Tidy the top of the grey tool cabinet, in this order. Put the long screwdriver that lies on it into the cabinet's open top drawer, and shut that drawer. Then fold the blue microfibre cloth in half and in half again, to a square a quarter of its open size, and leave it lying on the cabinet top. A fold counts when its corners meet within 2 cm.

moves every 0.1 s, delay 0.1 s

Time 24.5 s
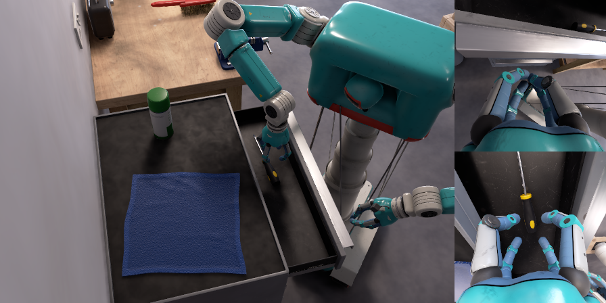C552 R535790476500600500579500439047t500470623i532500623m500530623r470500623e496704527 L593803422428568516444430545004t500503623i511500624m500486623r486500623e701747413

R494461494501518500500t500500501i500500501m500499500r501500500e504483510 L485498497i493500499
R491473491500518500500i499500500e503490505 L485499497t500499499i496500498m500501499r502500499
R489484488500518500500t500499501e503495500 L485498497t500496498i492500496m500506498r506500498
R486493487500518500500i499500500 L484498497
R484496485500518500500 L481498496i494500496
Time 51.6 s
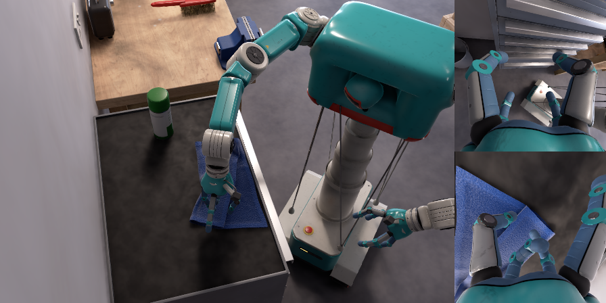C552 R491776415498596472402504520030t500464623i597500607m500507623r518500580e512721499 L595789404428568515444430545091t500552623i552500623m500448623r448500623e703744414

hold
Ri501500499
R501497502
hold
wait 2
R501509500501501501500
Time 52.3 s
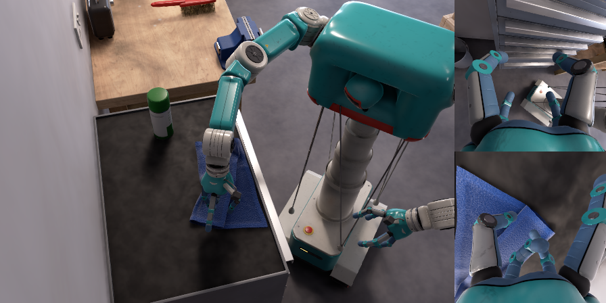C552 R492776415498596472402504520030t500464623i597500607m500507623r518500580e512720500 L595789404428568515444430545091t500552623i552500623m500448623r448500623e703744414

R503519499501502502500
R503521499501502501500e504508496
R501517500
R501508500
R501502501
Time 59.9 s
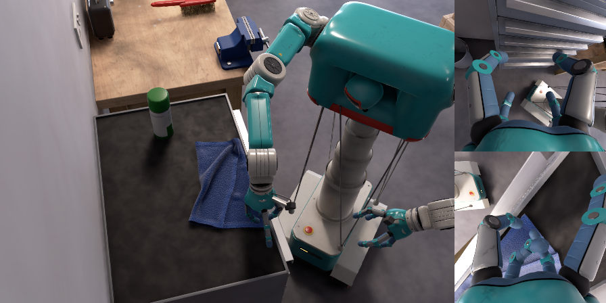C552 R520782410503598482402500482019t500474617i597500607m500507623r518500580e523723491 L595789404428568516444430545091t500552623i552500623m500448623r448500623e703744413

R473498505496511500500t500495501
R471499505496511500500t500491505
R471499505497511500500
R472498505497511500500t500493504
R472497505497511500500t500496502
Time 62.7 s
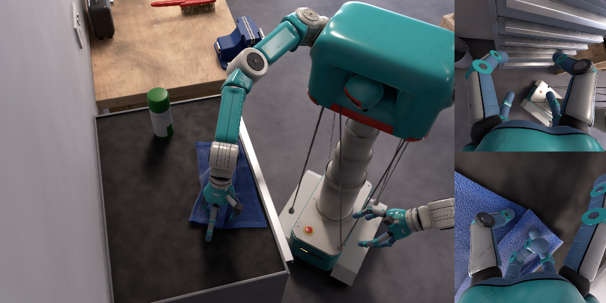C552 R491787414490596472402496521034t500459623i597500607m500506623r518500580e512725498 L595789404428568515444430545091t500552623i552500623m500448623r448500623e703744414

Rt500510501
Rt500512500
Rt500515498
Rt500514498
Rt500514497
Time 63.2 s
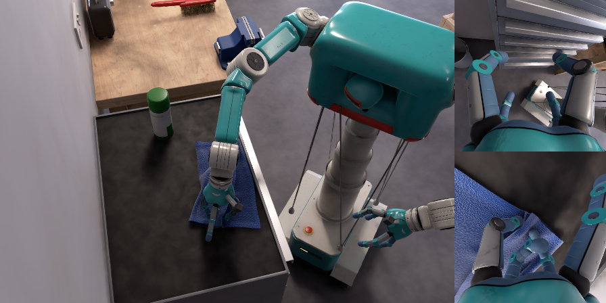C552 R491787414490596472402496521016t500478624i597500607m500507623r518500580e512725499 L595789404428568515444430545091t500552623i552500623m500448623r448500623e703744414

Rt500514496
Rt500514495
Rt500514494
Rt500515492
Rt500516490
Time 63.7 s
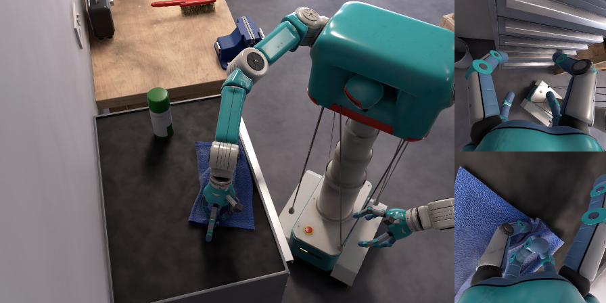C552 R491787414490596472402496521004t500492622i597500607m500509624r518500580e512725498 L595789404428568515444430545091t500552623i552500623m500448623r448500623e703744414

Rt500514492
hold
Rt500492501
Rt500491501
hold
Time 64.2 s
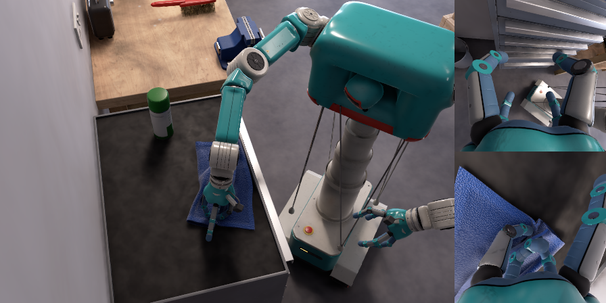C552 R491787414490596472402496521004t500495620i597500607m500512625r518500580e512724498 L595789404428568515444430545091t500552623i552500623m500448623r448500623e703744414

Rt500491501
Rt500491501
Rt500491500
Rt500491500
Rt500491499
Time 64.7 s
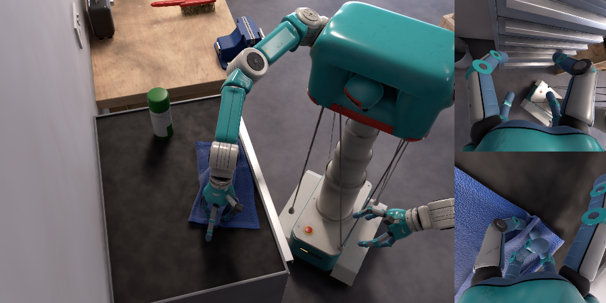C552 R491787414490596472402496521013t500481621i597500607m500507624r518500580e512725499 L595789404428568515444430545091t500552623i552500623m500448623r448500623e703744414

Rt500491499
Rt500490500
Rt500489500
Rt500490501
Rt500489502
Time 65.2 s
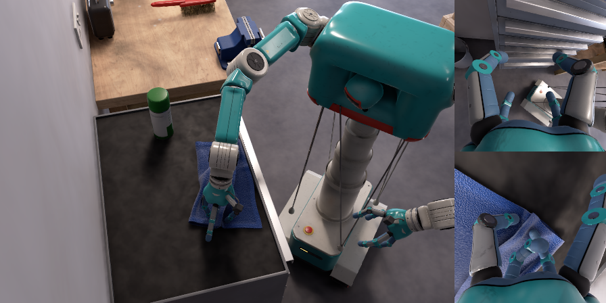C552 R491787414490596472402496521027t500466621i597500607m500507623r518500580e512725499 L595789404428568515444430545091t500552623i552500623m500448623r448500623e703744414

Rt500484502
Rt500487501
Rt500488500
Rt500491500
hold
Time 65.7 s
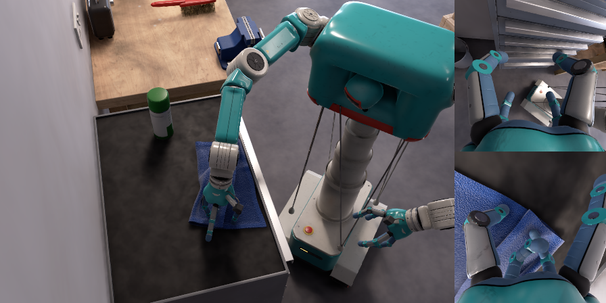C552 R491787414490596472402496521045t500448622i597500607m500507623r518500580e512725498 L595789404428568515444430545091t500552623i552500623m500448623r448500623e703744414

Rt500494501
Rt500495501
hold
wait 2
R500499501499500497500
R500499501498500495500
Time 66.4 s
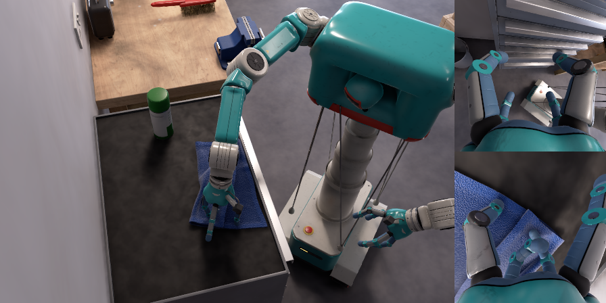C552 R491787414490596472402496521053t500441624i597500607m500507623r518500580e512725499 L595789404428568515444430545091t500552623i552500623m500448623r448500623e703744414

R499499501499500496500
hold
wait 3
R501499501
hold
hold
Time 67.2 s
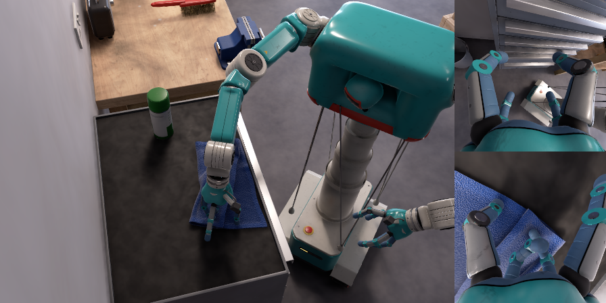C552 R491787414495596471402501521052t500440624i597500607m500506623r518500580e512726499 L595789404428568515444430545091t500552623i552500623m500448623r448500623e703744414

Rt500504500
Rt500522500
hold
Rt500520499
hold
hold
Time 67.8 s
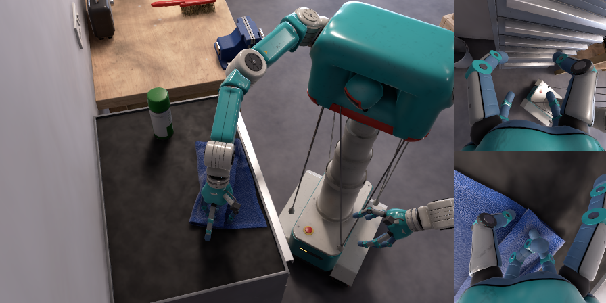C552 R491787414495596471402501521030t500463624i597500607m500506623r518500580e512726499 L595789404428568515444430545091t500552623i552500623m500448623r448500623e703744414

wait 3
Rt500508502
hold
Rt500510501
Rt500513498
Rt500514497
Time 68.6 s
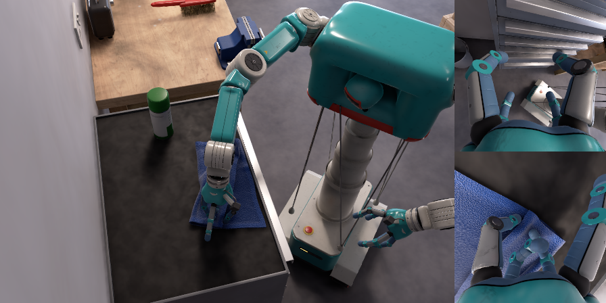C552 R491787414495596471402501521020t500473625i597500607m500506623r518500580e512726499 L595789404428568515444430545091t500552623i552500623m500448623r448500623e703744414

Rt500514496
Rt500513496
Rt500513496
Rt500513494
Rt500516491
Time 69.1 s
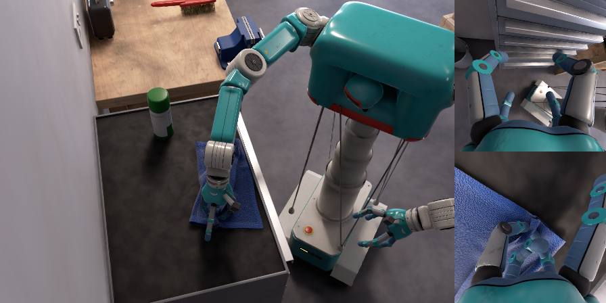C552 R491787414495596471402501521003t500490622i597500607m500507623r518500580e512726499 L595789404428568515444430545091t500552623i552500623m500448623r448500623e703744414

Rt500515491
Rt500513492
Rt500510493
hold
hold
Rt500508493
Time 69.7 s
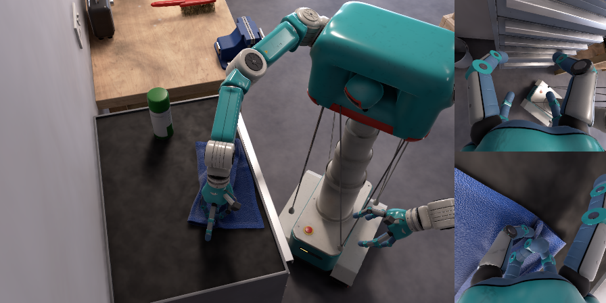C552 R491786414495596471402501521000t500500617i597500607m500512625r518500580e512726499 L595789404428568515444430545091t500552623i552500623m500448623r448500623e703744414

R500498501t500508494
R502489501500498500500
R504480500501497500500
R505477500501497500500
R506481500501497500500
R503488500
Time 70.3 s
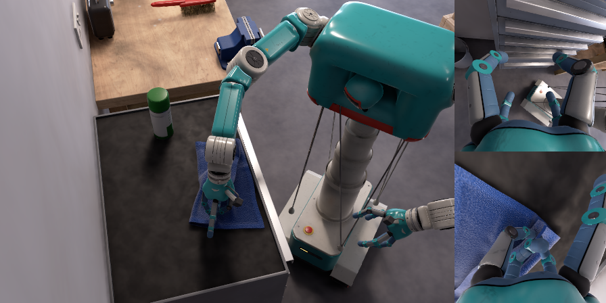C552 R492779414496596472402501517000t500503616i597500607m500514626r518500580e513722499 L595789404428568516444430545091t500552623i552500623m500448623r448500623e703744414

hold
hold
hold
R506487500500497500500
R512477499501494500500
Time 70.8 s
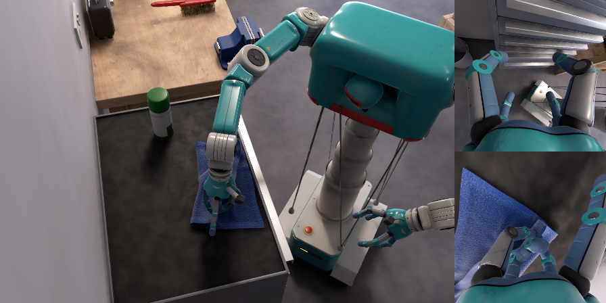C552 R493778413496596472401501516000t500503616i597500607m500514626r518500580e513722498 L595789404428568515444430545091t500552623i552500623m500448623r448500623e703744414

R521477498502491501500
R529485496503488501500
R532496496504487500500
R530504496503488500500
R526510496502491500500
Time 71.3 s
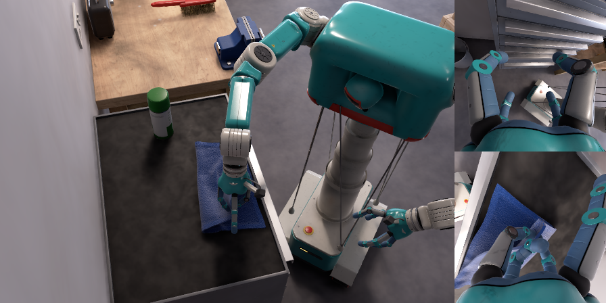C552 R505770412500597476400500498000t500503615i597500607m500514626r518500580e518718496 L595789404428568515444430545091t500552623i552500623m500448623r448500623e703744414

R522513497502493500500
R520515497502494500500e509505494
R518515498501495500500e506504496
R516514498501495500500
R513512499501496500500
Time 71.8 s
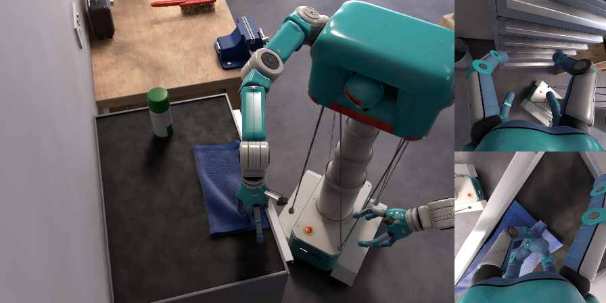C552 R517778409503598480401500484000t500503615i597500607m500514626r518500580e522721492 L595789404428568515444430545091t500552623i552500623m500448623r448500623e702744414

R508505499500498500500
R503501501500499500500
hold
hold
R502502502
